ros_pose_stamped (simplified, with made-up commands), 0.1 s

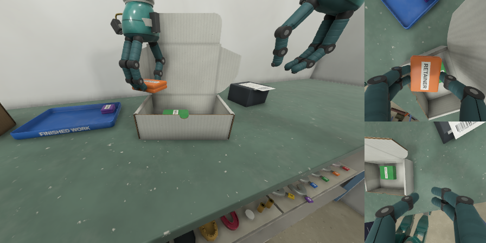R 497 -230 1042, 13 26 -96, 5 -97 -25, 24, tips 0 -21 146, 12 20 146, -12 20 147. L 525 88 994, 0 1 -100, 90 -45 0, 52, tips 0 35 145, 12 -34 146, -12 -34 146. Base. Head 0 30. Camera 199 0 1061, 87 0 -50, 0 -100 0
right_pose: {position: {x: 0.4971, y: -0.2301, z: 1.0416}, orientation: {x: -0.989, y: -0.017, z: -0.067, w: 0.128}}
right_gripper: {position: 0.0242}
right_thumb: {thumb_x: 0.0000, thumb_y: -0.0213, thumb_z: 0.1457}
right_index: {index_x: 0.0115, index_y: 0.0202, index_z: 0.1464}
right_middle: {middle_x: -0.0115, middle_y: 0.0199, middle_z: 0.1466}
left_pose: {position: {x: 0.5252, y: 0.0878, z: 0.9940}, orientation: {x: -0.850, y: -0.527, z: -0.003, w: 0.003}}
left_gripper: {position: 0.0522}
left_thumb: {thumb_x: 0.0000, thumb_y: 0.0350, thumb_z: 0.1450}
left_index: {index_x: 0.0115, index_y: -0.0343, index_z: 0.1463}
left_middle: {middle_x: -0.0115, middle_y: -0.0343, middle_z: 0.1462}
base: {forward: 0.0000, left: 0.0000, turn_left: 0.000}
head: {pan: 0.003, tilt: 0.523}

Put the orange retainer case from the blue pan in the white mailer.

right_pose: {position: {x: 0.4969, y: -0.2301, z: 1.0416}, orientation: {x: -0.989, y: -0.017, z: -0.067, w: 0.129}}
right_gripper: {position: 0.0239}
right_thumb: {thumb_x: 0.0000, thumb_y: -0.0212, thumb_z: 0.1458}
right_index: {index_x: 0.0115, index_y: 0.0208, index_z: 0.1466}
right_middle: {middle_x: -0.0115, middle_y: 0.0194, middle_z: 0.1466}
left_pose: {position: {x: 0.5256, y: 0.0338, z: 0.9876}, orientation: {x: -0.771, y: -0.637, z: 0.000, w: -0.001}}
left_gripper: {position: 0.0372}
left_thumb: {thumb_x: 0.0000, thumb_y: 0.0124, thumb_z: 0.1392}
left_index: {index_x: 0.0115, index_y: -0.0166, index_z: 0.1424}
left_middle: {middle_x: -0.0115, middle_y: -0.0166, middle_z: 0.1424}
base: {forward: 0.0001, left: -0.0001, turn_left: 0.000}
